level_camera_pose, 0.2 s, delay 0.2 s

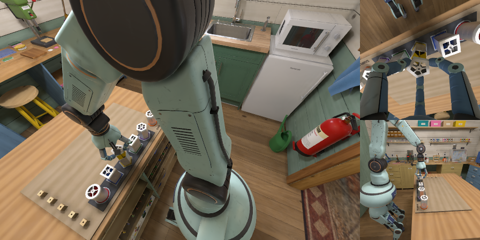R -264 528 259, -1 100 0, -97 -1 -23, 41, tips 0 -30 146, 24 14 146, -24 14 146. Base. Camera 669, 0 78 62, 100 0 0
R434632315499600500403499477041t500500500i500500500m500500500 B500500500

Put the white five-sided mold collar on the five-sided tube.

R434633315500600500403500477027t500508497i492493496m509495497
